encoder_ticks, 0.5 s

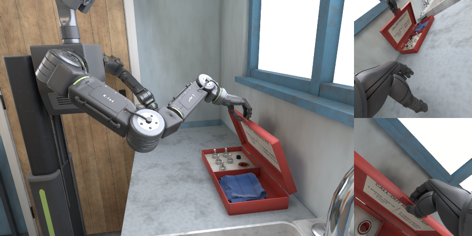R joints 51 25 -51 94 10 -69 51, 660 -104 251, 37 0 -93, 93 0 37, 7, tips 13 30 104, 17 49 105, 3 51 105, -10 49 102, -23 58 91. L joints 43 87 -87 127 30 -21 38, 359 279 97, 4 -3 -100, -82 57 -5, 72, tips 13 3 104, 17 -82 105, 4 -82 105, -10 -82 102, -24 -82 89. Torso joints 810. Base. Camera 348 -926 514, 8 96 -28, 99 -9 -5
2631,2333,1467,3113,2163,1258,2629,7,13,30,104,17,49,105,3,51,105,-10,49,102,-23,58,91,2538,3034,1056,3492,2389,1810,2478,72,13,3,104,17,-82,105,4,-82,105,-10,-82,102,-24,-82,89,810,0,0,2048

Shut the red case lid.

2553,2368,1459,3206,2040,1288,2698,13,13,26,105,17,52,105,3,52,106,-10,53,102,-23,54,91,2538,3033,1056,3492,2390,1809,2478,73,13,3,105,17,-82,105,4,-81,105,-10,-82,102,-23,-83,89,810,0,0,2048
